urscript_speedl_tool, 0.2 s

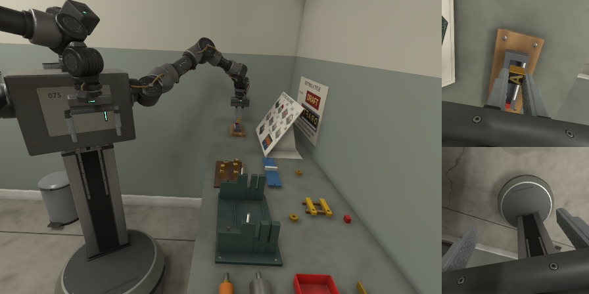R -367 264 656, 0 100 0, -85 0 -53, 110. L 127 403 1371, 0 100 0, -100 0 2, 20. Base. Camera 517, 2 41 91, 100 -4 0

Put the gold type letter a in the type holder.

speedl(in_tool([0.000, 0.000, 0.000, 0.00, 0.00, 0.00]), a=5) # right
rq_move(0) # right
speedl(in_tool([-0.043, 0.007, 0.087, 0.00, 0.00, 0.00]), a=5) # left
rq_move(255) # left
set_base([0.000, 0.000, 0.00])
